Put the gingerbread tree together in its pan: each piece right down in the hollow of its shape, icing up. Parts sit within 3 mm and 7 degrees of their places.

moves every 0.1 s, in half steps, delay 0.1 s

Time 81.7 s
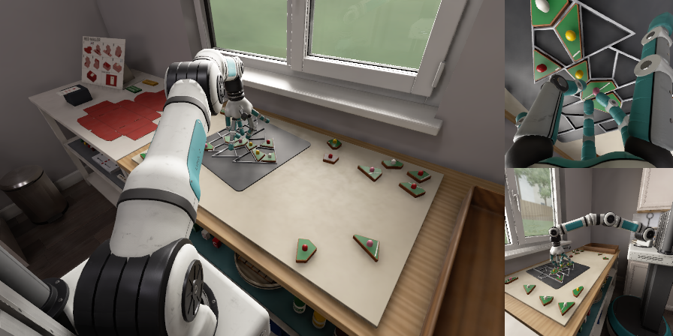C540 R486638467507600494425509565024t500480646i609464633m512516646r488516646l389464631e471551372

R607486446500570500500i502499498l497499497
R615490443500576500500
R615492443500576500500i504499496
R615494445500576500500
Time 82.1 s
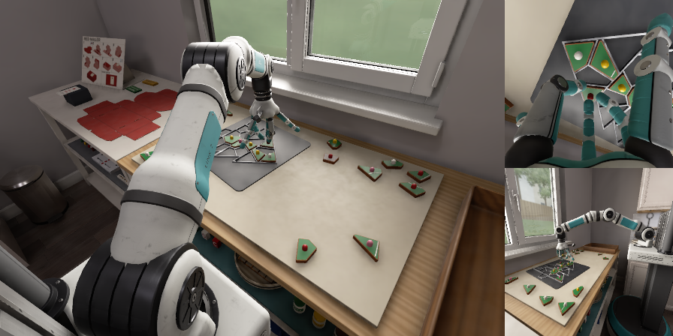C540 R509635456503600492469509595024t500480646i608464633m512517646r488516646l388464630e482542367

R617496444500576500500
R616498442500576500500
R615498443502576499500
R615498443502576499500
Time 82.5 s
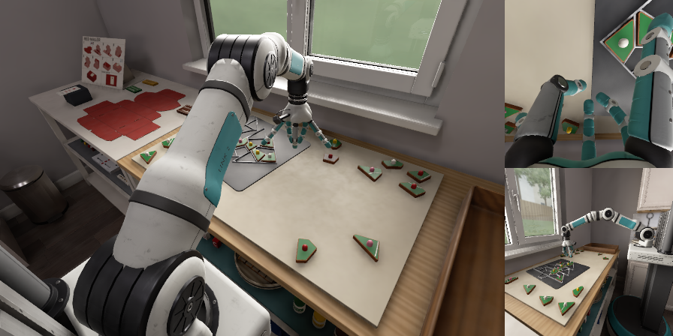C540 R538635442497600492534508594024t500480646i609465633m512517646r488516646l388464630e498539360

R615496443500576500500
R616498442500576500500
R617498444499576498500
R615500443499576498500
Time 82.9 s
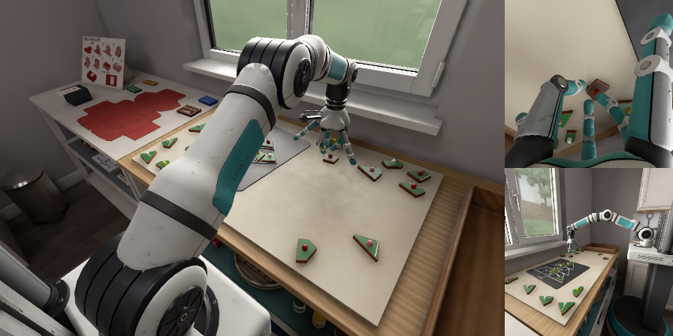C540 R563635430493600495580508560024t500480646i609465633m512517646r488516646l388464630e511542354

R609500446500574500500
R600502450502566499500
R587506455501558497500
R565508464499544498500
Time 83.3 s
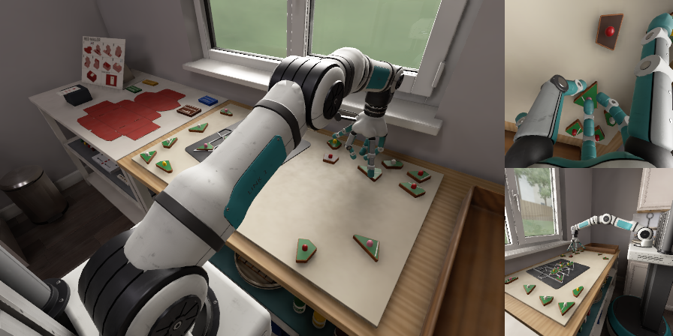C540 R583636421492600499598508518024t500480646i609465633m512517646r488516646l388464630e520547350

R546508476500530500500
R525506487500518500500
R510504493
R503500496501502497500
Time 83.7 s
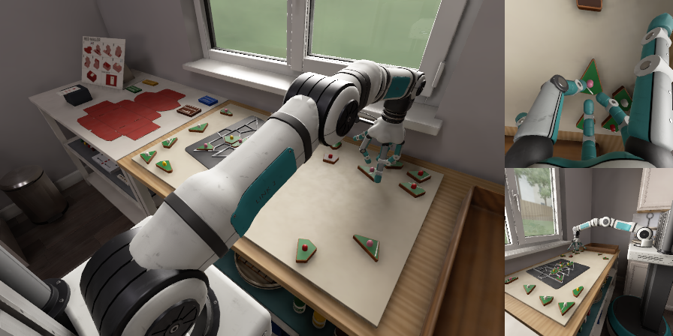C540 R592638417491600500600509497024t500480646i609465633m512517646r488516646l388464630e526553347

hold
R499498498
hold
hold
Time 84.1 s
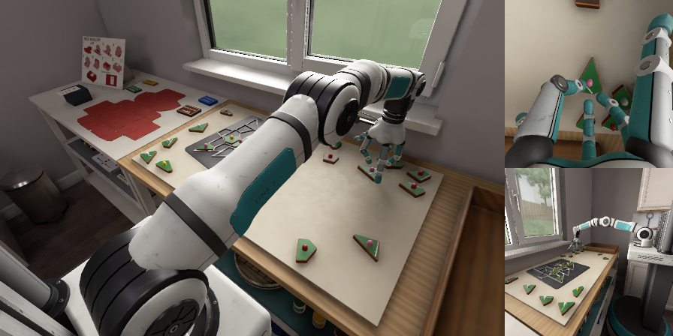C540 R592638417492600500600508496024t500480646i609465633m512517646r488516646l388464630e526553347

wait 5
R496498497
hold
hold
R499498498
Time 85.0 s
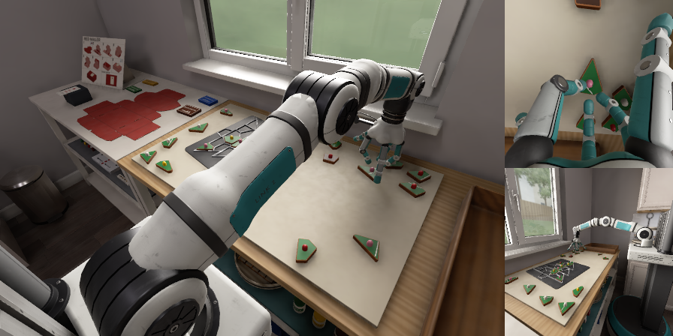C540 R592638417493600500600507497024t500480646i609465633m512517646r488516646l388464630e525552347

hold
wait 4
R499512498t500503500m498498500r502498500l499500499
R499526498t500502499m499499499r501499499
R499532498t500503499i501500499m498498499r502498499l502501502
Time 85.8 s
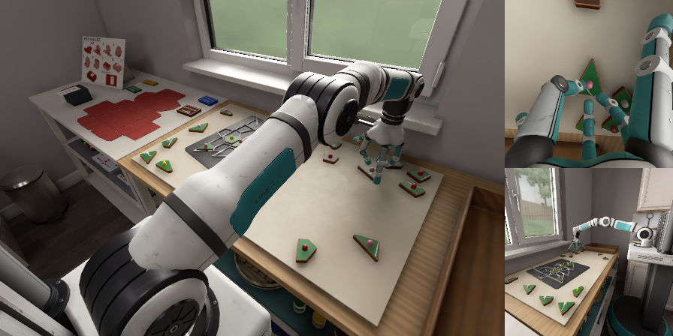C540 R592640417493600500600507497022t500481646i609465633m512516646r489516646l388464630e525553347

R499528498t500502500i504499496m499499500r501499500l499499498
R498518496t500503501m498498501r502498501l498499498
R498510496t500503501m498498501r502498501
R499504498t500504500m498497500r502497500
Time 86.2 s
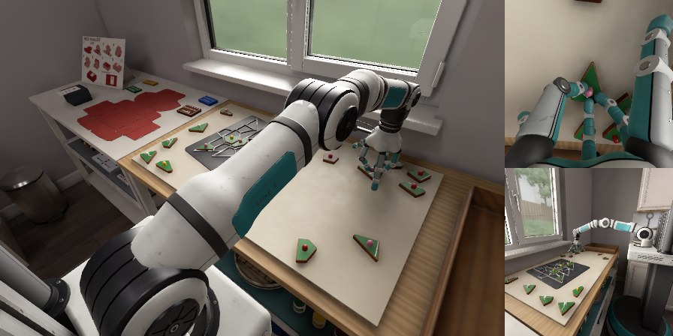C540 R592646417493600500600507497016t500485647i608465633m510514647r490513647l389464631e526556348

R499504498t500500499m497496500r503496500
Rt500499500m497496500r503496500
R498504496499500503500m498496500r502496500
Rm497496500
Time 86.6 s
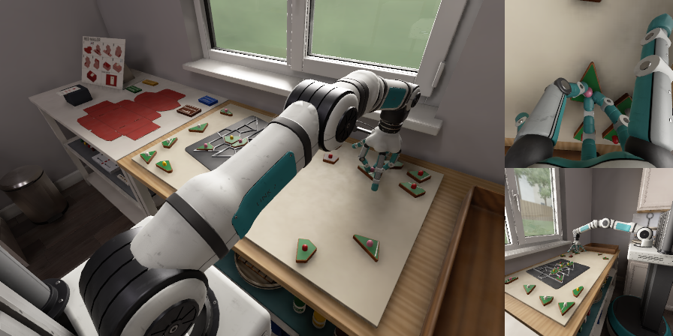C540 R592646417493600500600507497011t500484647i608465633m507510647r493510647l388463630e526556348

Rt500502499m499499499r501499499
R496500497500500500500t500505498i502499498m499499499r502499499l501501501
R496496497i500500499l503501503
R491484500500498500500i499500500l504501503
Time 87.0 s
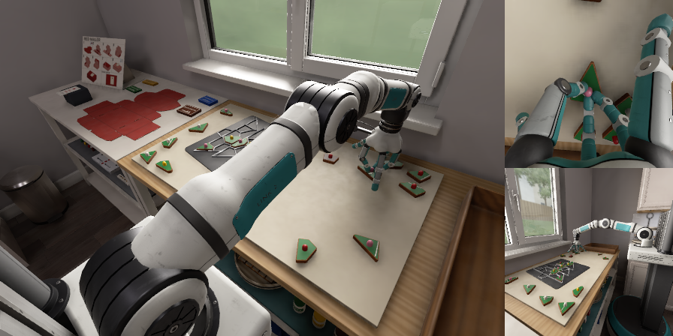C540 R592646417492600500600508497010t500485647i608465634m507509647r493509647l390464632e526557348

R481474503500496500500t500503498m498498498r502498498l503501502
R455466512500488500500i501499499
R427464520500482500500l505502503
R398468530500476500500
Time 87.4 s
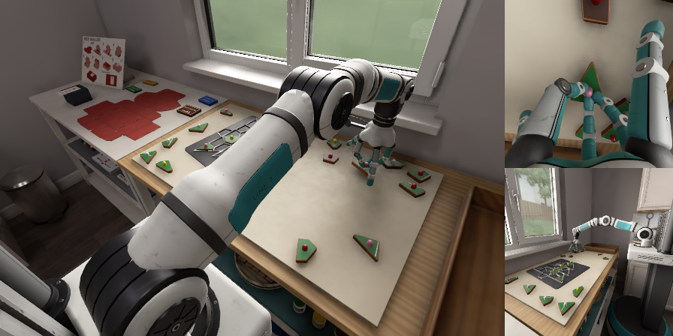C540 R585641419492600500600508503010t500485646i604466637m507510646r493509646l393465634e523551348

R381472535500470500500
R373478537500468500500
R373482537501468502500
R374488539501468502500
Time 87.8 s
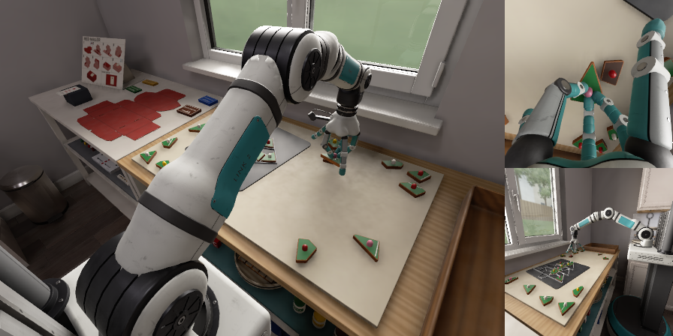C540 R555635428493600498596508528010t500485646i604466637m507510646r493509646l397467637e507533351

R374490539501468502500
R373494537498470501500
R373496537500470500500
R374496539501468502500
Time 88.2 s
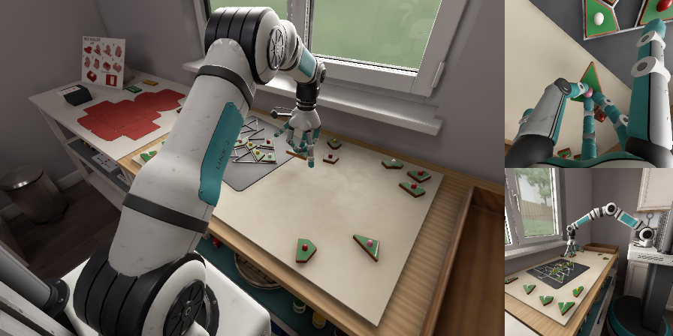C540 R531634436494600496588508547010t500485646i604466636m507510646r493509646l397467637e497529354

R374498539501468502500
R374498539501468502500
R373498537500468500500
R374496536500470500500
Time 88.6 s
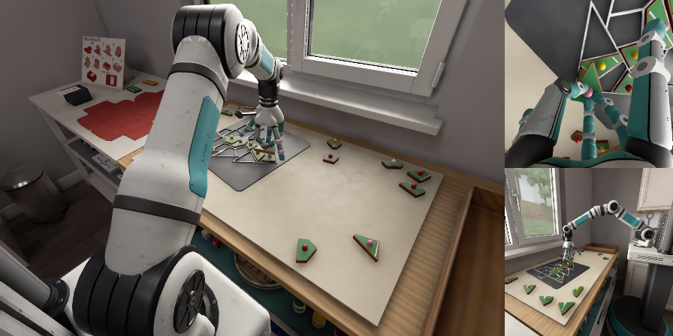C540 R503634445494600495573508567010t500485646i605466636m507510646r493509646l397467637e485528358

R379498536501470502500
R389502533501472502500
R404508527501476502500
R427514520501482502500m497499499r502498499l501500501
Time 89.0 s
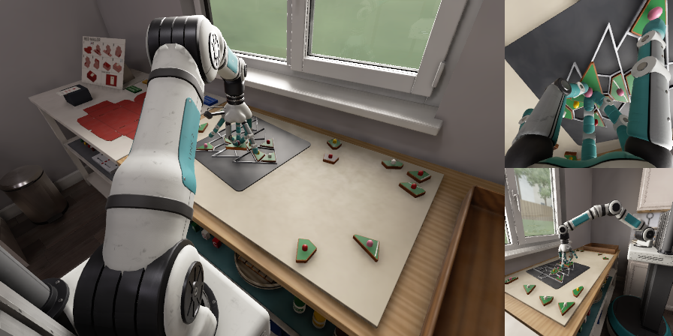C540 R474635454496600493555508583010t500485646i605466636m507510646r493509646l397467637e470533364

R451516514501488502500
R472514508500492500500
R488510502
hold
